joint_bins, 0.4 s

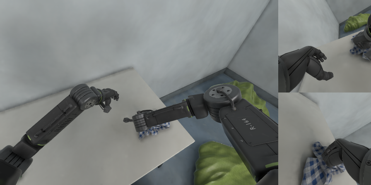R joints 73 14 -119 94 33 -78 125, 475 -32 844, -1 0 -100, 94 -35 -1, 0, tips 13 45 97, 14 48 103, 3 49 103, -11 50 102, -23 52 92. L joints 28 39 -38 118 34 -72 24, 501 129 986, 7 -4 -100, -90 43 -9, 44, tips 13 -11 105, 18 -67 105, 3 -68 105, -11 -68 102, -23 -70 92. Torso joints 821. Base. Head 0 49. Camera 132 1 1488, 66 0 -75, 0 -100 0

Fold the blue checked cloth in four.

127 127 125 128 120 124 133 0 128 131 127 128 126 127 128 125 127 128 125 128 128 125 128 128 128 128 128 128 128 128 140 128 128 128 128 128 128 128 128 128 128 128 128 128 128 128 128 128 128 128 128 128
